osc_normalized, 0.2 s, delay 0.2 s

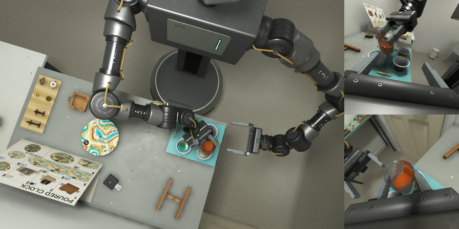R 466 180 171, 37 70 -61, 81 -56 -16, 56. L 391 269 157, 10 -99 -14, -99 -10 0, 110. Base. Camera 529 22 1344, -13 -3 -99, -29 96 1

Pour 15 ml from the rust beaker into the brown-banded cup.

[0.009, -0.003, 0.010, -0.001, -0.074, -0.001, 0.07, 0.000, 0.000, 0.000, 0.000, 0.000, 0.000, -1.00, 0.000, 0.000, 0.000]
